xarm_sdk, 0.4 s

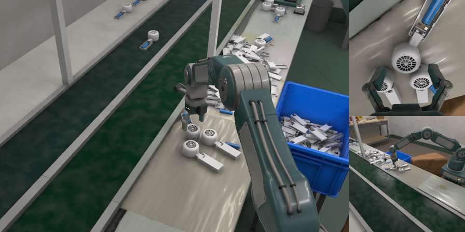R 397 -532 47, 0 -1 -100, -46 -89 1, 65. Base. Camera 102 444 868, 28 -74 -61, -93 -38 4
arm.set_servo_cartesian([396.6, -531.6, 47.0, 179.6, -0.4, -27.2])
arm.set_gripper_position(795)
base.move(0.0, 0.0, 0.0)

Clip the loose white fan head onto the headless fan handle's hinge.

arm.set_servo_cartesian([409.1, -550.9, 51.4, 179.9, -0.5, -38.5])
arm.set_gripper_position(309)
base.move(0.0, 0.1, 0.0)
